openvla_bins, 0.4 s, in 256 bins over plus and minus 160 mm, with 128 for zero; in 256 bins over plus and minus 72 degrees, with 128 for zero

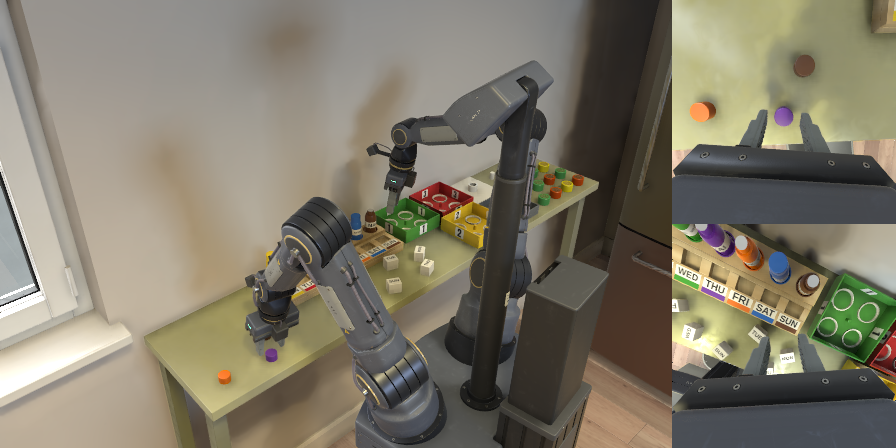R 157 -53 1767, -13 81 57, 34 -50 79, 37. L -152 280 1473, -12 71 70, 84 -30 45, 44. Camera 1053, -2 -85 -53

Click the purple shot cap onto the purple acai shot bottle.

128 128 128 128 128 128 86 129 136 133 128 128 128 101
